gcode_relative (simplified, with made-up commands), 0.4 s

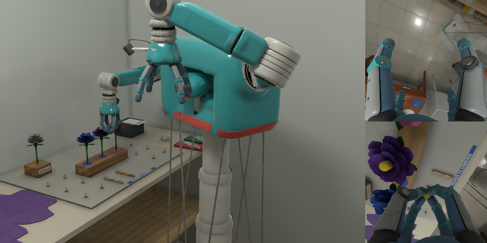R 199 -471 999, 1 -1 -100, 4 100 -1, 8, tips 0 -10 123, 11 0 122, 0 12 123, -10 0 122. L 424 313 1339, 0 0 -100, 0 -100 0, 126, tips 0 73 123, 73 0 123, 0 -73 123, -73 0 123. Base. Camera 1009 1225 1590, -55 -78 -29, -82 57 0

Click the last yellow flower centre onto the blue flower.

T1 G91 G1 X78.1 Y-24.4 Z29.5 A0.4 B0.0 C-14.1 S0.0
